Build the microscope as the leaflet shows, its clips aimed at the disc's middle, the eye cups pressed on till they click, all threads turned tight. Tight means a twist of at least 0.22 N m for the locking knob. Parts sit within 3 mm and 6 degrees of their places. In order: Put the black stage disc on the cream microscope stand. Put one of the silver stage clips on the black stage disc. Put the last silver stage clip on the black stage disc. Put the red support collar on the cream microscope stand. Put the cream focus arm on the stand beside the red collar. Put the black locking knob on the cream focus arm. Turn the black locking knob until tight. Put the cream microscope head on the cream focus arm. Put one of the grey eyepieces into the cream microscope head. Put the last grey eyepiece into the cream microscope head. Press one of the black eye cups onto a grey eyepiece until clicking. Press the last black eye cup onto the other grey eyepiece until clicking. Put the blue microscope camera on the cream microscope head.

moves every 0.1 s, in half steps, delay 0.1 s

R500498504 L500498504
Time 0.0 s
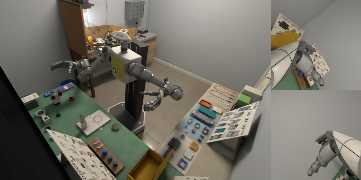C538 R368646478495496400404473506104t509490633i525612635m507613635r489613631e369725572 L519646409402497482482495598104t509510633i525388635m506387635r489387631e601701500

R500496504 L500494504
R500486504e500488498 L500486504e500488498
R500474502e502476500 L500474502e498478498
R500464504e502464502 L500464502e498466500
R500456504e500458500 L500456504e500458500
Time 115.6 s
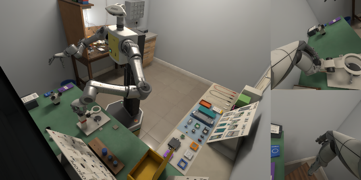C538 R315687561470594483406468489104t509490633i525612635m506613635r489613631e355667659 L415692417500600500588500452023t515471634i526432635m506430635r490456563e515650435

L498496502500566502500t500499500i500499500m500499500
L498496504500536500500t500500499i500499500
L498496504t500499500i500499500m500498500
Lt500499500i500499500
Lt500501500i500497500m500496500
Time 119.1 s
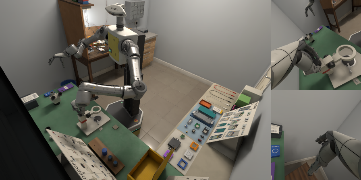C538 R315687560470594483406468489104t509490633i525612635m506613635r489613631e355667659 L415691417499600500571501429027t515473635i526431635m506429635r490456564e510648433

Lt500499499i500498500m500498500
Lt500500499i500497500m500497500
Lt500502499i500495500m500496500r500500502
Li500495500r500501504
L500496502500486500500m501498500r500501505
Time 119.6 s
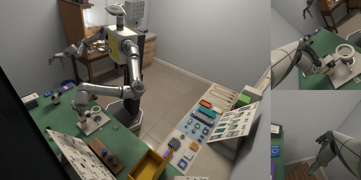C538 R315687561470594483406468489104t509490633i525612635m506613635r489613631e355667659 L414692417499600500569501428035t514476634i526425635m506424635r490456567e508648433

L500496502500462500500r500500504
L502498502500436500500
L502498502500414500500t500499501
L502498502500404500500r500500501e560506520
L500498504498402502500
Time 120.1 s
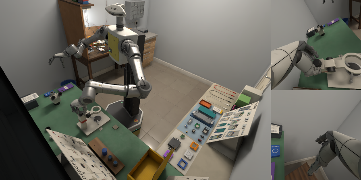C538 R315687561470594483406468489104t509490633i525612635m506613635r489613631e355667659 L415691417501600501598499482036t514476634i526424635m507423635r490456571e521648436

L498498504498402502500i500500501e523544524
L498498504498404502500
L500498502498402500500
L500500502498402500500t500498500i500501500m500501500
L500498502498412500500t501495500i500505500m500504500
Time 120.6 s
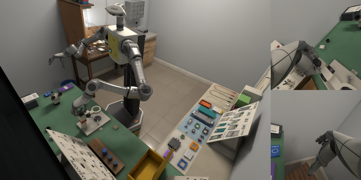C538 R315687561470594483406468489104t509490633i525612635m506613635r489613631e355667659 L414692417500600501574499567035t514475635i526424636m507424635r490457571e520662441

L500498502498428500500t501494500i500506500m500508500
L500496502498452498500t501494500i500506500m500505500
Lt500499500i500507500m500501500
L500498502498510498500t501493498i499503499m500504498
L502498504498538500500t501485496i499506498m500507497r500500497
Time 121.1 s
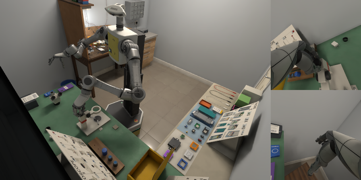C538 R314687561470594483406468489104t509490633i525612635m506613635r489613631e355667659 L414691417500600500548500587026t515472635i526431636m507428636r490457571e512668443

L502498504500564500500t502483495m500508497
L502498502500586500500t501484496i499507498r500500497
L502498502500596500500t501483495i499508498m499509497r500500497
L500498502500598502500t502481494i498509497m499510496r500500497
L500498502500598502500t502480494r500500497e506438477
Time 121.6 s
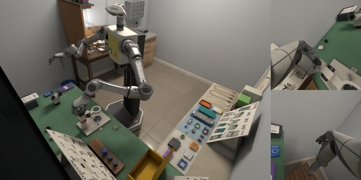C538 R315687561470594483406468489104t509490633i525612635m506613635r489613631e355667659 L414692417501600500596499529024t515470634i526431635m506429635r490456566e525652438

L500496502500598502500t502479494r500500497
L500496502502598502500t502480494r500499497e459474478
L500496502502598502500t501481494m500508497
L498496502502590502500t501491498i500504499m500504499r500500499
L498496504502572502500t500501500i500501500m500501500r500501502
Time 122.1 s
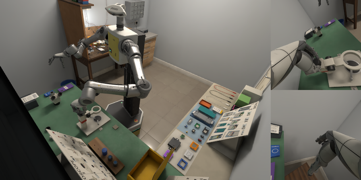C538 R315687560470594483406468489104t509490633i525612635m506613635r489613631e355667659 L415692417500600500583500444024t515471634i525431635m506429635r490456562e514646433

L498496504500548500500i500499500m500499500
L498496504
Lt500499500i500498500m500498500
Lt500500499i500498500m500498500
Lt500502499i500495500m500496500
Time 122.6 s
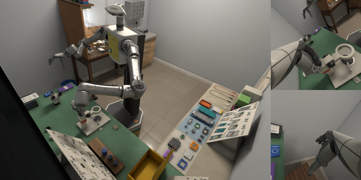C538 R315687561470594483406468489104t509490633i525612635m506613635r489613631e355667659 L415692417500600500569500428030t514474635i525429635m506427635r490457565e509646432

Lt500502499
L500498502500486500500t500502500
L500498502500462500500
L502498502500436500500t500500501r500500501
L502498504500416500500t500499500i500499500r500500503
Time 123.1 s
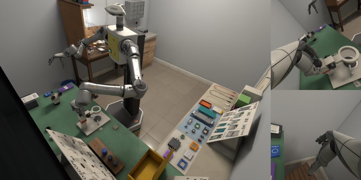C538 R315687560470594483406468489104t509490633i525612635m506613635r489613631e355667659 L414692417501600500586500449036t514477634i525425635m506424635r490457565e515645433

L502498504500404502500m501499500r500500505
L500498504500402502500i500499500r500500505e547518521
L498498504498402502500
L498498502498402502500e498564522
L500498502498402502500r500500501
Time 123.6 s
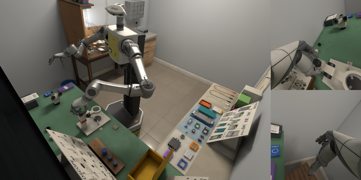C538 R315687561470594483406468489104t509490633i525612635m506613635r489613631e355667659 L414692417500600501593499536036t514476634i525424635m507423635r490457571e525652438

L500498502498402500500
L500498502498410500500t501497500i500503500m500503500
L498498504498426500500t501493500i500507500m500507500
L500498504498452498500t502490500i500510500m500510500
Lt500499500i500501500m499500500
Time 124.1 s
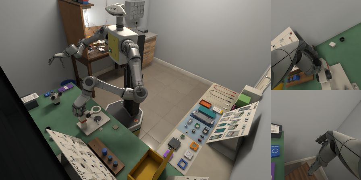C538 R314687561470594483406468489104t509490633i525612635m506613635r489613631e355667659 L414691417499600501546500589026t515471634i526429636m507428636r490457571e513666442

L502498502500512498500t500493498i499501499m499503498r500500498
L502500504500540498500t501485496i499504498m499506497r500500497
L502498502498564500500t501487496r500500497
L502498502500584500500t500487496m500507497r500500497
L502498502500596500500t501485496i499506498m500508497r500500497
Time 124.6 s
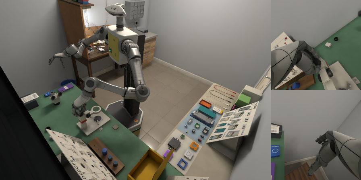C538 R315687561470594483406468489104t509490633i525612635m506613635r489613631e355667659 L414692417500600500573500568025t515469634i525430635m506428635r490457568e518661441

L500498502500600502500t500485496r500500497
L500498502500598502500t501483495i499508498m500510497r500500497
L500496502502598502500t501482495r500499497e481450478
L500496502502598502500t501482495r500499497
L498496502502598504500t500483495i499506498m501508497
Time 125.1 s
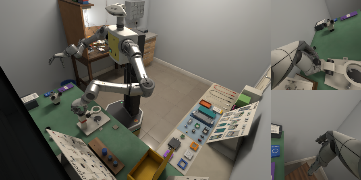C538 R315687561470594483406468489104t509490633i525612635m506613635r489613631e355667659 L415692417501600500599499484024t515470634i525431635m506429635r490456563e524644435

L498496502502590502500t500492498i500503499m500504499r500501500
L498496504502574502500t500499500i500499500m499500500r500501502
L498496504500548502500t500500499m499499500
L498496504500520500500t500500499i500499500m500499500
Lt500499500i500499500m500498500
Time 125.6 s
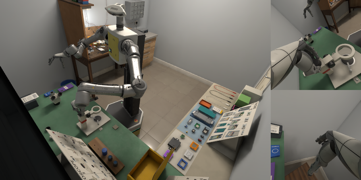C538 R315687560470594483406468489104t509490633i525612635m506613635r489613631e355667659 L415692417499600500569500428028t515473633i526430635m506428635r490457564e509644432

Lt500499500i500498500m500498500
Lt500500501i500497500m500497500
L498498502500486500500t500500499
L498498502500462500500
L502498502500436500500t500498499
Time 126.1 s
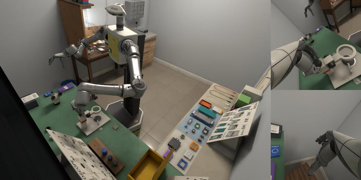C538 R315687560470594483406468489104t509490633i525612635m506613635r489613631e355667659 L414692417500600500578500437033t514475633i526427634m506425635r490457564e512643432

L502498504500414500500
L502498504500404502500e562498517
L500496504498404502500
L500498504498402502500e524538519
L498498504498402502500t500501500i500499500r500500503
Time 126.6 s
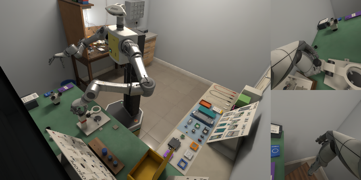C538 R315687561470594483406468489104t509490633i525612635m506613635r489613631e355667659 L415692417501600501598499518031t515473633i526427634m506425635r490457564e526645436

L498500502498402502500t500501501i500498501m501499500r500500505
L500498502498402500500t500502501i500497501r500500507
L500498502498410500500t500498501i500502501m501503501
L500496502498428500500t501494500i500505500m500507500
L500498502498454498500t501494500m500510500
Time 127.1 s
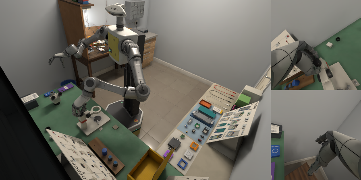C538 R315687561470594483406468489104t509490633i525612635m506613635r489613631e355667659 L414692417499600501553500585029t515472634i526427636m507427636r490457571e516661440

L502498502498480498500t501495500i500506500m500501500
L502498502498510498500t500501500i500505500
L502498504500538498500t500497499i500501499m500504498
L502498504500564498500t501490497i499504498m500509497r500500498
L502498502500586500500t502482495i498507497m500512496r500500497
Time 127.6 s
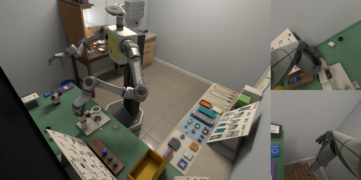C538 R315687561470594483406468489104t509490633i525612635m506613635r489613631e355667659 L414692417501600500567499574025t515471634i526430635m507428636r490457571e519658439

L502498502500596502500t502479494i498509497m500513495r500500497
L502496504500598502500t502480494m499512496r500500497
L502496502500598502500t502480494i499508498r500500497e504432479
L500496502502598502500t501481494r500500497
L500496502502598502500t501481494m500511496r500500497
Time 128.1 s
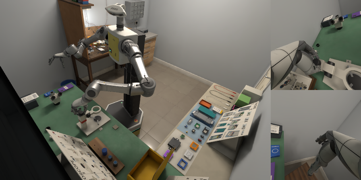C538 R315687561470594483406468489104t509490633i525612635m506613635r489613631e355667659 L415692417501600500600499493023t515470634i525432635m506430635r490457566e524640434

L500496502500598502500t501481494i499507498m500510496r500500497
L498494502502588502500t500491498i500503499m500505498r500500499
L498494502502574502500t500500501i500499500m499500500r500500502
L498494504500548500500t500501500m500499500
L498494504500522500500m500499500
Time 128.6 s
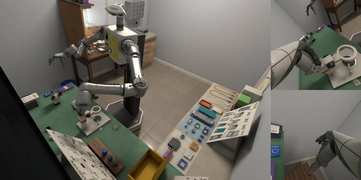C538 R315687560470594483406468489104t509490633i525612635m506613635r489613631e355667659 L415692417499600500571500429026t515473635i525431635m505429636r490457566e510641431

Lt500499499i500499500m500499500
Lt500499499i500498500m500498500
Lt500502499i500496500m500496500
hold
L500498502500486500500
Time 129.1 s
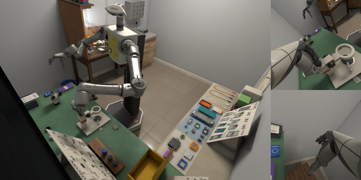C538 R315687561470594483406468489104t509490633i525612635m506613635r489613631e355667659 L414692417499600500569501427033t514476633i525427635m506426636r490457566e509641431

L500498502500464500500
L502498502500438500500
L504498502500416500500
L502498502500406500500t500499501i500499500m500498500r500500502e560492516
L500498504498404502500i500498500m501498500r500500503
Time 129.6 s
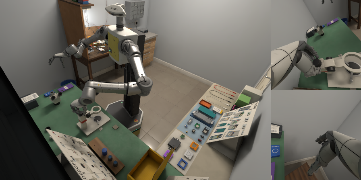C538 R315687561470594483406468489104t509490633i525612635m506613635r489613631e355667659 L415692417501600501598499480034t514476633i525426635m506424636r490457567e522638433

L498498504498402502500m501499500r500500504e528536519
L498496504498402502500i500498501
L498498502498402502500r500500502
L500498502498402500500i500499500
L500498502498410500500t501496500i500503500m500504500
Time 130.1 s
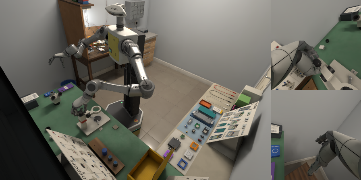C538 R315687561470594483406468489104t509490633i525612635m506613635r489613631e355667659 L414692417500600502575499566035t514475634i525424636m507423636r490457571e522652438

L500496502496424500500t501493500i500506500m500507500
L500498502498450498500i500509500m500505500
L502498502498478498500t501496500i500506500m500501500
L502498502498508498500t500499500i500501500m500502499
L502498502500536498500t501491498i499503499m500506498r500500499
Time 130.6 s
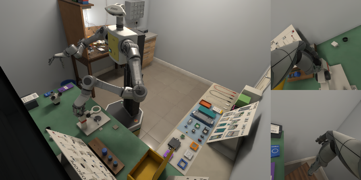C538 R314687561470594483406468489104t509490633i525612635m506613635r489613631e355667659 L414692417499600500548500588027t515471635i526430636m507427636r490457571e515660439

L502498502500562500500t501484495i499507497m500510496r500500497
L502498502500582500500t502479494i499510497m500511496
L502498502500594500500t502480494r500500497
L502496502500598502500t502480494m499511496r500500497
L502496502500600504500t502480494r500500497
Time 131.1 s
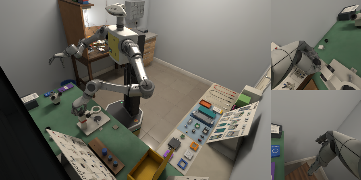C538 R315687561470594483406468489104t509490633i525612635m506613635r489613631e355667659 L415692417501600500595499531023t515469634i526432635m507428635r490457567e526644436

L500496500500598502500t502480494r500500497
L500496500500596502500t502480494r500499497e456482481
L498494500502598502500t502480494m500510497r500499497
L498494502502590502500t501490498i499504499m500505499r500500499
L496494502502576502500t500500499i500501500m500501500r500501502
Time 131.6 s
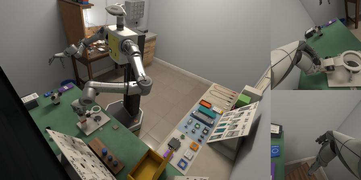C538 R315687560470594483406468489104t509490633i525612635m506613635r489613631e355667659 L415692417500600500584500445023t515470634i526432635m506429635r490456562e516638432

L496494502502552500500t500501500i500499500m500499500
L496494504500524500500
Lt500499500i500499500m500498500
Lt500499500i500498500m500498500
L500496502t500502499i500495500m500495500
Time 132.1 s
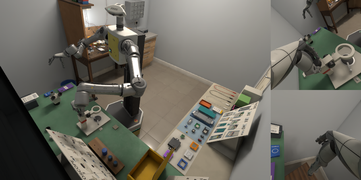C538 R315687561470594483406468489104t509490633i525612635m506613635r489613631e355667659 L415692417499600500569501428028t514474635i526431635m506428635r490457565e510640431

Li500493500m500496500r500500503
L500498502500494500500r500500505
L500498504500472500500r500500505
L502498502500446500500m501500500
L502496502500422500500r500500502
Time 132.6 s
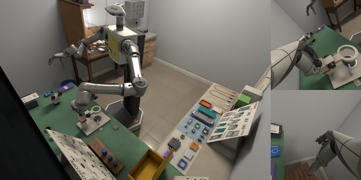C538 R315687560470594483406468489104t509490633i525612635m506613635r489613631e355667659 L414692417500600500582500443036t514476634i526424635m506423635r490457570e515639431

L502498502500406500500t500499501
L502498504498402502500
L500498504498404502500e536518516
L498496504498402502500
L498498504498400502500
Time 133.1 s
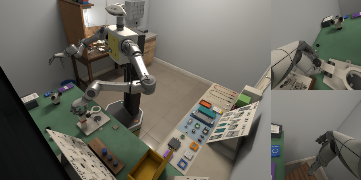C538 R315687561470594483406468489104t509490633i525612635m506613635r489613631e355667659 L415692417501600501596499529035t514475635i526424635m507424635r490457571e526640435

L498498502498402502500
L500498502498406500500t501496500i500502500m500503500
L500498502498420500500t501494500i500505500m500506500
L500498502498442500500t501492500i500509500m500509500
L500496502498470498500t501491500i500510500m500510500
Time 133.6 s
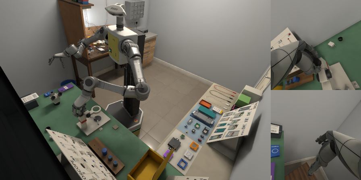C538 R315687560470594483406468489104t509490633i525612635m506613635r489613631e355667659 L414692417499600501549500587027t515471635i526429635m507427636r490457571e516656438

Lt501490497i499503499m499505498
Lt503474491i498508497m499512494r500500497
Lt505461483i497515494m498518490
Lt505461482i497517493m499520490r500500497
Lt505460482i497519493m499522490r500500497
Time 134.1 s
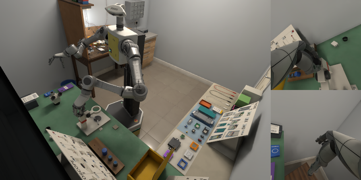C538 R315687561470594483406468489104t509490633i525612635m506613635r489613631e355667659 L414692417500600500545500589022t515468634i526431635m506428635r490457568e515657438

Lt505461482r500500497
Lt504460482r500500497
Lt504461482i498517494r500500497
Lt504463483m499520491r500499497
L502494502500506500500t504460482i497518494m499521491r500499497
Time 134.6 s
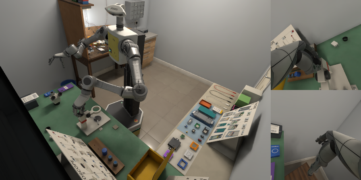C538 R315687561470594483406468489104t509490633i525612635m506613635r489613631e355667659 L414692417500600500545500589022t515468634i526431635m506428635r490456563e514657438

L502496502500528500500t504460482
L502496500500556500500t504461482r500499498
L502496502500580500500t504461482
L502496502500594502500t504461482r499498499
L502496500502598502500t503461482m501521491
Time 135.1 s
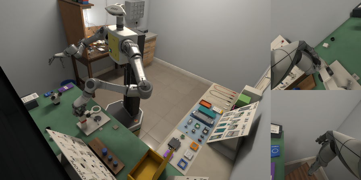C538 R315687561470594483406468489104t509490633i525612635m506613635r489613631e355667659 L414692417501600500586499552021t516468634i525432635m505429635r489455560e525646436

L502494500502600502500t503461482
L500496500500600502500t503461482
L498494500500594502500t503461482e466476484
L498494502500580502500t503460482i498516494
L496494502502560502500t503460482
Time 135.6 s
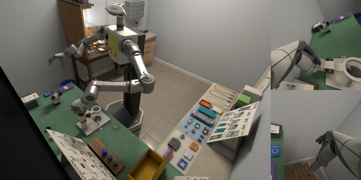C538 R315687561470594483406468489104t509490633i525612635m506613635r489613631e355667659 L415692417500600499597499475021t515468634i525432635m506429635r489454560e523634433

L496492502502534502500t502461482
Lt502460482
Lt502460482
Lt502460482
L500496504500500500500t502460482
